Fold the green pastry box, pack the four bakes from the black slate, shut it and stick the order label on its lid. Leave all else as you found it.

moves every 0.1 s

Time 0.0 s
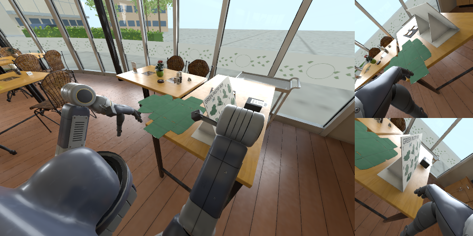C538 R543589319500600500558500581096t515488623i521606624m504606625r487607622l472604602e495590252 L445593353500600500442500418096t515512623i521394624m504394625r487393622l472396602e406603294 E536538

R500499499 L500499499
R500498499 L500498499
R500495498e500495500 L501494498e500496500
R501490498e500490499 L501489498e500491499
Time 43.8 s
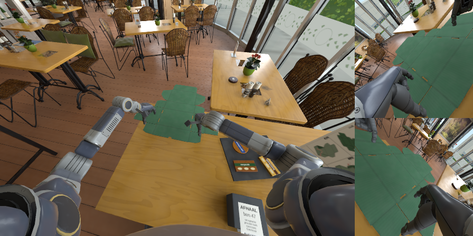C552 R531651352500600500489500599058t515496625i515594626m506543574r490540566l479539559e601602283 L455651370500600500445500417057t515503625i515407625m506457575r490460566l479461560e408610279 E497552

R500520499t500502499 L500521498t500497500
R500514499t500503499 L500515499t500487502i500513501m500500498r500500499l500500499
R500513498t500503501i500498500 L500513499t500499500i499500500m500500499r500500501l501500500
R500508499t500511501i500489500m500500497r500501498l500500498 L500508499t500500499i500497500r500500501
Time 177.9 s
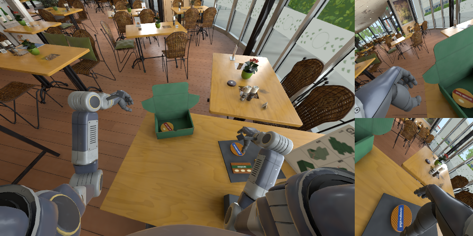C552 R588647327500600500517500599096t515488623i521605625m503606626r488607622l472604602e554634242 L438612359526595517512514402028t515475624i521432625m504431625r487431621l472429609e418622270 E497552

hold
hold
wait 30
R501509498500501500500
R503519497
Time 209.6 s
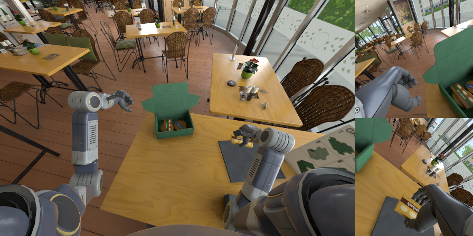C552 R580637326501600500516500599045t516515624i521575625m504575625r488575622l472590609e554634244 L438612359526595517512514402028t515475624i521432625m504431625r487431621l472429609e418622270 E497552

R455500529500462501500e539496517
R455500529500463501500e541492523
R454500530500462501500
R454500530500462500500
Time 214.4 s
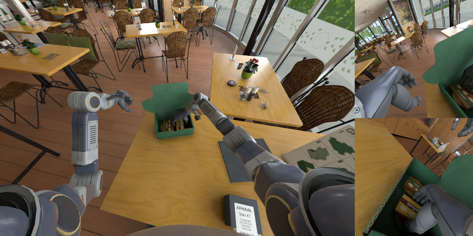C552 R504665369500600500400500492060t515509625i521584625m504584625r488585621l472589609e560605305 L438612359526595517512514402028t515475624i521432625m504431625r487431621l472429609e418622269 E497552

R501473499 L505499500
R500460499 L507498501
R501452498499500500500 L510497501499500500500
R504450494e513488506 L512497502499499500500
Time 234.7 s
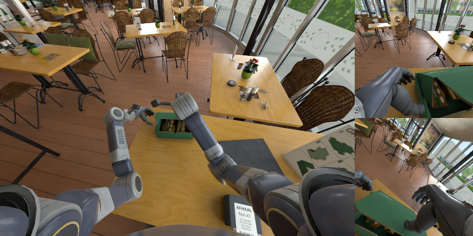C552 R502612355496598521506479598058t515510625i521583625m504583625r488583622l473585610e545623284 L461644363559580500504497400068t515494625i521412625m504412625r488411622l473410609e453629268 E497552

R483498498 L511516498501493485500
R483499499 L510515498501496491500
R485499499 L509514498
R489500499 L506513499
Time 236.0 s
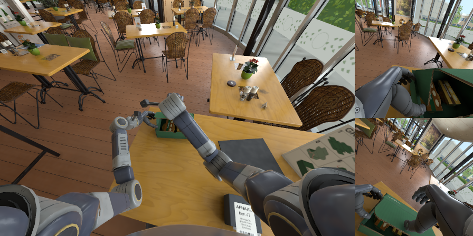C551 R492613355496598521506480598058t515510625i521583625m504583625r488583622l473585610e541621288 L466651364571570507510499401068t518496624i522413626m504412625r488411622l473410609e453631262 E497552

R501514493498500500500 Lt492497500
R500516491 Lt491497500
R500516490 Li497498499
R500516491 Li497497499
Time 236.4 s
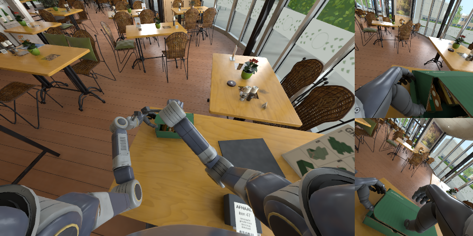C551 R492619351496598519506481598056t515513624i521583625m504583625r488583622l473585610e542624283 L466651364571570506510498401069t517496624i521413625m504412625r488411622l473410609e453631262 E497552

R500518493 Lt491496500
R500519495 Lt491496500
R500520497506500499500t499496500 Lt490496500
R501521500516500499500t499495500
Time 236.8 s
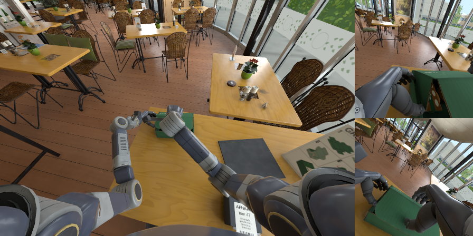C551 R492627350497596526506474596054t515514624i521583625m504583625r488583622l473585610e545628276 L466651364571570506510498401069t516496625i521412625m504412625r488411622l473410609e453631263 E497552

R501519503518500499500t499494500 Lt490495499
R501515507511500499500
R500511508t500496500
R500507506501500500500 Lt490496499
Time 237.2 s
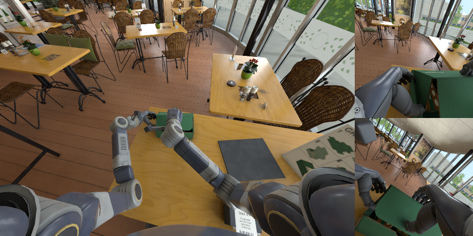C551 R492632352497592539506461592060t514509624i521583625m504583625r488583622l473585610e549631267 L466651364571570506510498401068t516495624i520411625m504412625r488411622l473410609e453631263 E497552

hold
Rt501500500 Li498498500
R501502501i500500501 Lt490495500i499499501
R502504505497500500500t501501500
R503507513491500500500 Lt489495499
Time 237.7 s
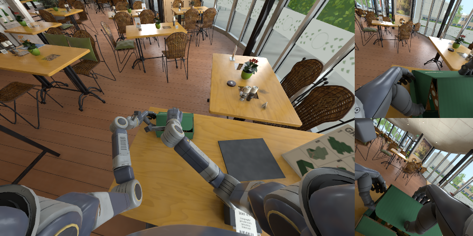C551 R492632353497593538505462593061t514508624i521584626m504584625r488583622l473585610e549631268 L466651364571570506511498401068t516494625i521411626m504412625r488411622l473410609e453631263 E497552

R503509516t501506500i500501500r500496500l500496500 L501510499498501501500
R502510514501499500500 Lt496497500i499500500m500501500r500505500l500504500
R501508510505499500500t500505501i500500499 Lt499493500i500502500m500502500
Rt500509500i500497499m500497499r500499500 Lt499492500i500503500
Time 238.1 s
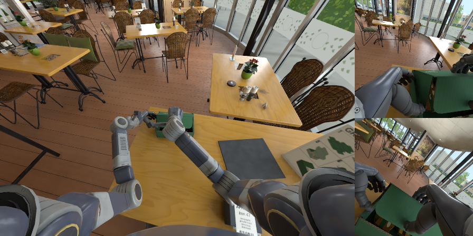C551 R492635357497594534504466594061t515508624i521584626m504584625r488581622l473581610e549630270 L466651364571570506511498401068t516494624i521412626m504412625r488414622l473413609e453631263 E497552

Ri500497500m500498500r500499500 Lm500502500r500502500l500501500
Rt500508500i500497500m500498500l500499500 Lt497494500r500502500l500502500
Rt500508500i500497500m500497500l500498500 Lt497496500
Ri500497500 Li498502500
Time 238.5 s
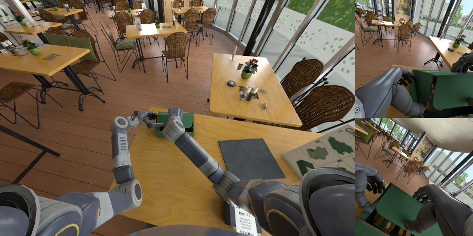C551 R492636358497593536504464593056t515511625i521582625m504582625r488580622l473580610e549630270 L466651364571570506511498401066t518494624i523412626m504414625r488418622l473416609e453631263 E497552

Ri500497500m500497500r500498500l500498500 Lt497497500l500501500
Rt501508499i500497500m500497500
Ri500497500m500497500
Rm500497500l500499500 L503508499497502501500t497497500i498501500r500501500
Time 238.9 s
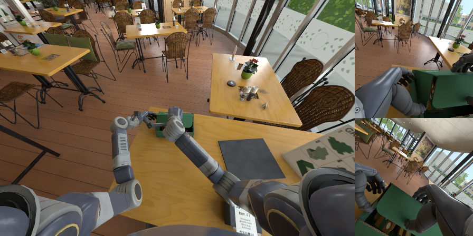C551 R492636358497593536504464593054t515512624i521581625m504581625r488580622l473579610e549630269 L466651364571570506510498401066t519494624i523412626m504414625r488418622l473417609e453631263 E497552

L502508499495505501500
R501503500501501500500t500507500i500496500m500496500r500498500l500499500 L502507500494507501500t497497500
R501505499503502500500 L502507500493508501500t496498500
R501507498504502500500 L502507499494508501500t496499500i498500500m500498500r500493500l500494500
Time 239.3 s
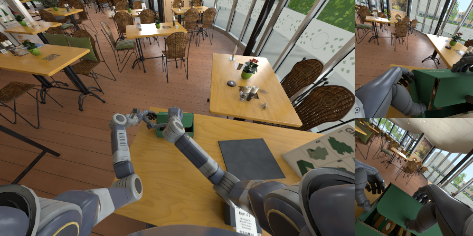C551 R493636358497592538505462592052t515513624i521581625m504581626r488580622l473578610e549631268 L465651365572570500505495400066t519494624i523413625m504414625r488419622l473417609e453629268 E497552

R501508497505501500500 L503508498496506501500l500493500
R501508496506500500500 L503509497499505501500
R501508496506500500500r500498500 L503510496502504502500
R501507497505500500500t501507499m500497499 L504510496503502502500
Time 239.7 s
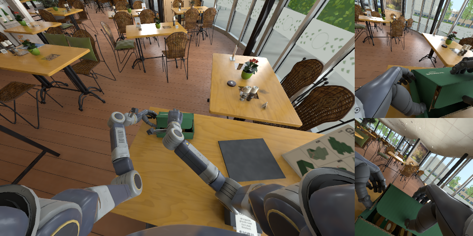C551 R493638357498588547506453588052t515513624i521579625m504580626r488579622l473577610e551632263 L465651365571570496498496400066t520494624i522413625m504413625r488412622l473409609e452628270 E497552

R501507498505500500500
R501506498504500500500
R501504499 L505509497500501501500t492501500i500499500m500499500
Lt491501500
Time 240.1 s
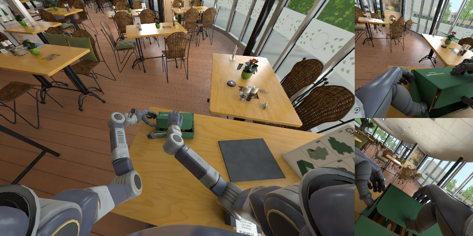C551 R493640356498585552505448585051t515514624i521579625m504580625r488578622l473577610e552633260 L464651365571570496497497400066t522494624i521413625m504412625r488412622l473410609e452628270 E497552

Lt489501500
Rr500498500 Lt488501500
R501505498501501500500t501503500i500499500m500499500r500499500 Lt487501499
R502510495504500500500t500501500i500500501m500500501r500501500 Lt485501499i500498500
R502513492501499500500t500498500i500502500m500502500r500502500l500502500 Lt484501499
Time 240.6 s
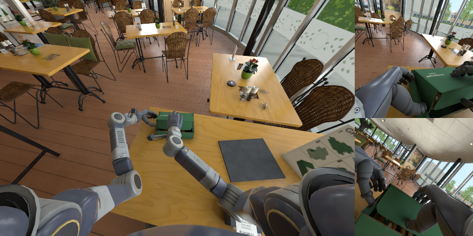C551 R493641355499584555505446584052t515513624i521580626m504580625r488579622l473577610e552633257 L464651365572570496498497400067t521494624i521413625m504412625r488412622l473410609e452628270 E497552

R501512489492500501500t500498500i500503500m500503500r500503500l500503500 L505509496t483501499
R501511488484501501500t500498500i500503500m500503500r500503500l500505500 Lt483501499
R500513487479500501500t500494500i500506500m500506500r500509500l500510500 Lt482501499i501498501
R500515488480500501500t500487500i499514499m500513499r500515500l500514498 Lt481501499
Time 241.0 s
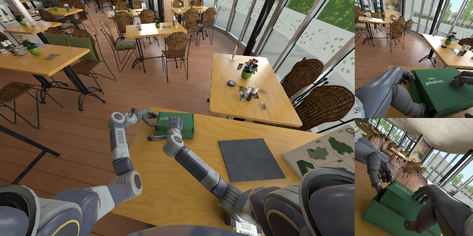C551 R492647349498593537506464593064t515509624i522587626m505589626r488585622l473585610e552633259 L464651365572570496498496400067t520495624i520413625m504412625r488412622l473410609e452628270 E497552

R500517492484500501500i499514499m499512499
R500514496490500501500m499509499r500506499l500507497 Lt480500498i501497500
R501506499496500501500i501500500m499505500 Lt480500497i500500499
R501502500i500496500 Li500501499
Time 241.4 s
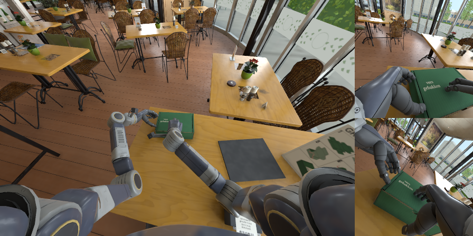C551 R492652346496598522506479598087t515498624i521599625m504601624r488596621l473594607e551632261 L465651365572570495498496400068t518494625i521410626m504412625r488412622l473410609e452628270 E497552

R501501501499500500500m500500501 Lt479500497
Rm500499501 Li500502500
Rm500498501 Lt479500497
R500495499m500497501 L502508496t479500497
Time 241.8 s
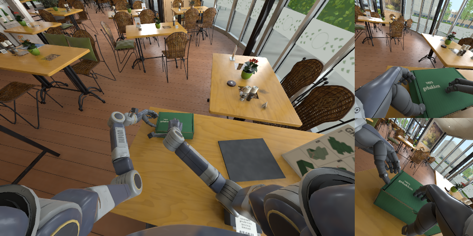C551 R492652346496598521506479598086t515498624i521596625m504601625r488596621l473595607e550632262 L464651365571570495498496400069t512495624i522411625m504412625r488412622l473410609e452628270 E497552

R500484497m500497501 L502502496t486499498i499502500
R504474493m500497500 L502493496t507500501
R509471489 L501484497t514500502
R520477482504499500500 L500478500501501501500t515491502i500509500m500508500r500508500l500508500
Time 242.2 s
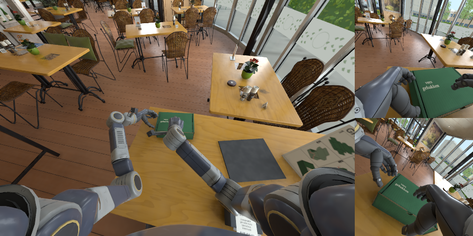C552 R494643343496598521506480598084t515498624i521596625m504597625r488596621l473595607e550632261 L465648363571571495497496400068t506495623i521413625m504412625r488412622l473410609e452628268 E497552

R533487475511496501500m500499500 L501479502501503502500t509487501i500513500m500512500r500512500l500512500
R542494471514495501500 L503484503503507505500t504487501i500513500m500512500r500512500l500511500
R545496469514496501500 L505490504505512509500t501489500i500512500m500512500r500512500l499511500
R546497469514495501500e515476410 L505494504505515511500t500491500i500511500m500512500r500512500l500512500
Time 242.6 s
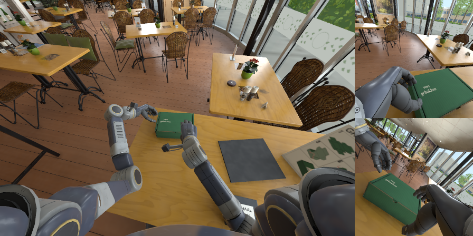C552 R510639332493592537500463593084t515498624i521596625m504596625r488596621l473595607e557632229 L465641365564576491486500401039t515480624i521428625m504426625r488426622l473424609e452626275 E497552

R548498469514495500500e517464415 L505495504506516512500t500491500i500510500m500512500r500511500l500511500
R550498468514495500500e519453423 L506495504506517513500t500491500i500505500m500505500r500506500l500505500
R551498467514495501500e518445434 L507495504506517513500t500497500i500503500m500504500r500503500l500503500
R551498468514495501500e512444446 L507496505507517513500t500496500
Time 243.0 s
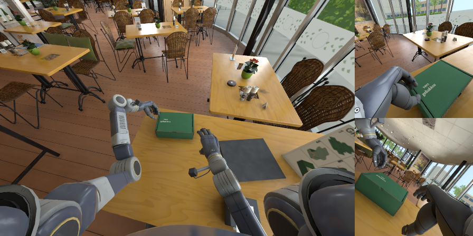C552 R532637319488583555494444583084t515498624i521596625m504596625r488596621l473595607e565612195 L467640367545588484461503408019t515471624i521437625m504436625r488436622l472434609e450622282 E497552

R550498468515496501500e502449458 L508497505507517512500t501497499i500503499m500502499
R551499468515496501500e495458470 L508497505506517512500t500499500i500501500m500501500
R549500467513495501500 L508497504506516513500t500499500
R549499468513495501500 L508497504507516513500
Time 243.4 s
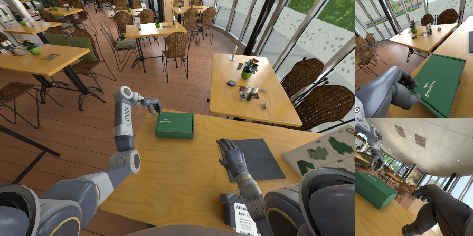C552 R554635306483569571489427568084t515498624i521596625m504596625r488596621l473595607e565592181 L470639370522596484438502422016t515469624i521438625m504438625r488437622l472435609e450617288 E497552

R548500469513495501500 L508497504507517512500
R543500472512496501500e494503500 L507497504506516511500
R533499479510497501500e488511503 L506498503504513509500
R520500487506498500500e490512504 L504499501503508506500
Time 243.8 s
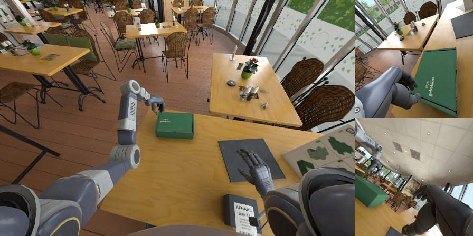C551 R572634294477555581485416553084t515498624i521596625m504596625r488596621l473595607e562592180 L472638372503599490421496439015t515468624i521438625m504438625r488437622l472435609e449613293 E497552

R509501494 L501499500502503503500
L500499499501501501500
hold
hold
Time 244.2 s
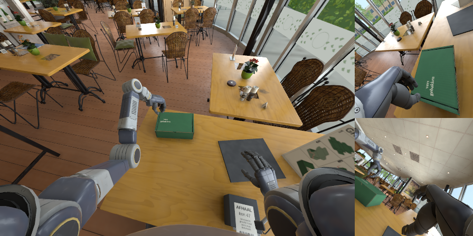C552 R574634293477553581485416551084t515498624i521596625m504596625r488596621l473595607e561593181 L473638372499600492419495441015t515468624i521438625m504438625r488437622l472435609e450613293 E497552

L499500499
R499500499
R498500499
L499500499
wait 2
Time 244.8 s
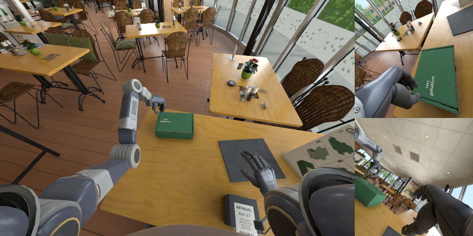C552 R574634293477554581485416551084t515498624i521596625m504596625r488596621l473595607e561593181 L472638372500600492419495441015t515468624i521438625m504438625r488437622l472435609e450613293 E497552

hold
B495501499
B486503497
B474505494
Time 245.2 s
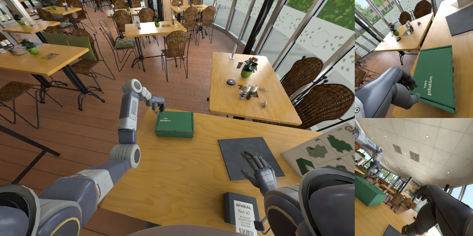C552 R574634292477554581485416552084t515498624i521596625m504596625r488596621l473595607e561593180 L472639371499600491419494441015t515468624i521438625m504438625r488437622l472435609e450613292 E497552

B463506491
B454508489
B447510487
R499500499 B442511486
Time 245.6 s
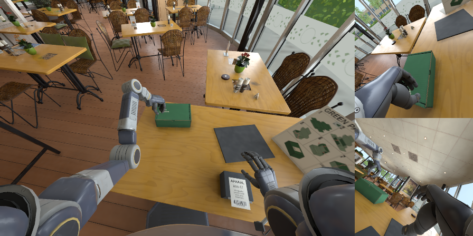C552 R574634293477553581485415551084t515498624i521596625m504596625r488596621l473595607e561593184 L472638372499600492419495441015t515468624i521438625m504438625r488437622l472435609e449614295 E497552

B439511485
B439511485
B440511485
B443511486
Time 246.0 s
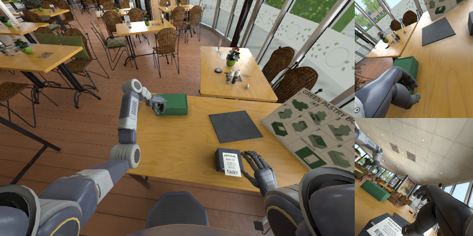C551 R574634293477553581485415551084t515498624i521596625m504596625r488596621l473595607e561593185 L472638372499600492419495441015t515468624i521438625m504438625r488437622l472435609e450613296 E497552

L499500500 B449510487
B457508489
B466506492
B477504495
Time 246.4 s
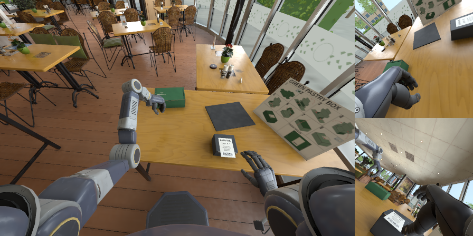C551 R574634294477553581485415551084t515498624i521596625m504596625r488596621l473595607e561593183 L472638373500600492419495441015t515468624i521438625m504438625r488437622l472435609e450613296 E497552

B489502497
hold
hold
hold
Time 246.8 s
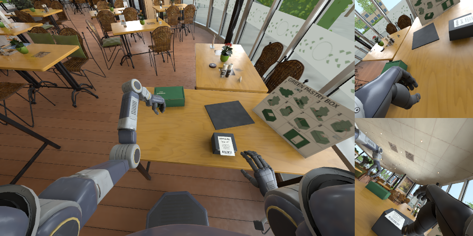C552 R574634293477554581485416551084t515498624i521596625m504596625r488596621l473595607e561593180 L472638372499600491419495441015t515468624i521438625m504438625r488437622l472435609e450613292 E497552

hold
hold
hold
Rt500499500i499502500m500492499r500498500
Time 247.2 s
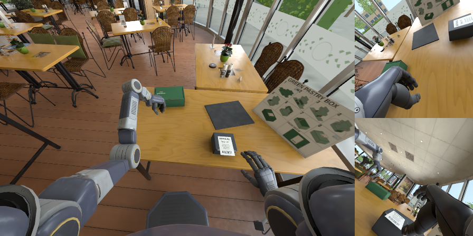C551 R574634293477553581485415551083t515498624i521596625m504596625r488596621l473595607e561593181 L472638372500600492419495441015t515468624i521438625m504438625r488437622l472435609e450613293 E497552

Rt500496500i497505500m500469490r500482497l500492503
Rt500492499i496508499m501456472r501455481l504463499
Rt500492499i496507499m502460459r502449457l507445477
Rm502479465r502466454l505457453
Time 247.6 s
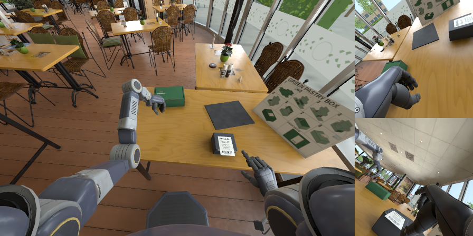C552 R574634293477554581485416551072t515489623i516605624m505547590r489544589l478545595e561593181 L472638372500600492419495441015t515468624i521438625m504438625r488437622l472435609e450613293 E497552

Rm501493481r501489470l502483459
Rm501498493l500499478
Rm500500495r500500497l500502493
Rt500504501i499496501r500501495l500501496
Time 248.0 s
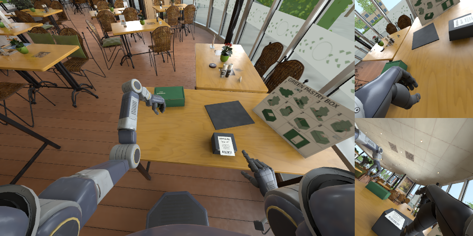C552 R574634293477554581485416551071t515488623i516605624m506543576r490540570l479539562e561593181 L472638372500600492419495441015t515468624i521438625m504438625r488437622l472435609e450613293 E497552

R499501500t500511501i499489501e497503501
R499503500t500512501i500488501m500500499e494507503
R499504501t500513500i500487500e493508504
R499505501t500512500i500487500e494508504
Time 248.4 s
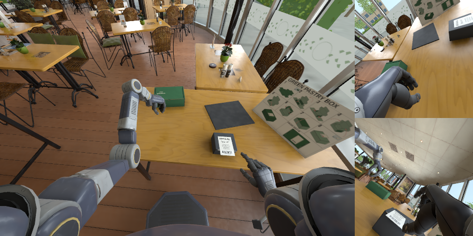C551 R573636294477553581485415551048t515503624i515589625m506544574r490540566l478539560e559596182 L472638372500600492419495441015t515468624i521438625m504438625r488437622l472435609e450613293 E497552

R499507502t500512500i500487500
R498508503t500513500i500487500
R498509503t500511500i500495500
R498511503t500502500i500495500
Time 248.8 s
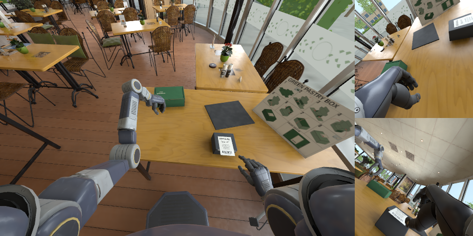C552 R573640295477553581485416551027t515518624i515576625m506544574r490540566l478539560e558599183 L472638372500600492419495441015t515468624i521438625m504438625r488437622l472435609e450613293 E497552

R498511504t500502500i500498500
R498512504t500499500
R497512504t501508499i501492499m500500498r500500499l501500498
R497512503t500503500i500497500m500500499r501500500l501500500
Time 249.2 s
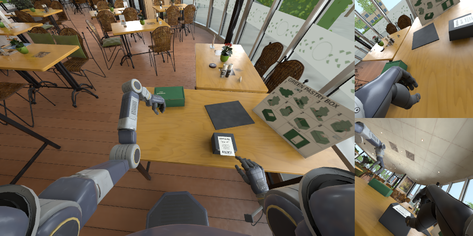C552 R572645297477553581485415551025t515519624i515573625m506544574r490540566l479539559e559602186 L472638372500600492419495441015t515468624i521438625m504438625r488437622l472435609e450613293 E497552

R498511503501500500500t501510499i501491499m500500498r500500498l500500498
R498510503t499498500i499504500m500500501r500500501l500500501
R498509503
R498508503i499506501
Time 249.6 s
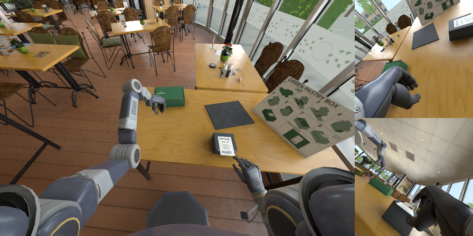C552 R571650299477553582485415550023t515521624i515573625m506543574r490540566l479539560e559606189 L472638372500600492419495441015t515468624i521438625m504438625r488437622l472435609e450613293 E497552

R499507502500501500500t500498500
R499506501
R499505501
R499504501
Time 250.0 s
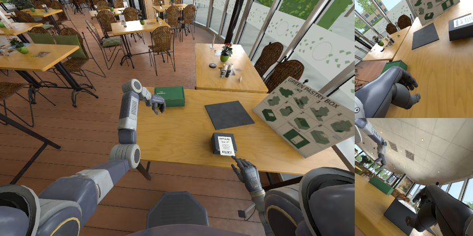C552 R571653300477553582486415551024t515520624i515575626m506543574r490540566l479539560e559608190 L472638372500600492419495441015t515468624i521438625m504438625r488437622l472435609e450613293 E497552

R499503501
R499502500
hold
R500500499
R500500499
hold
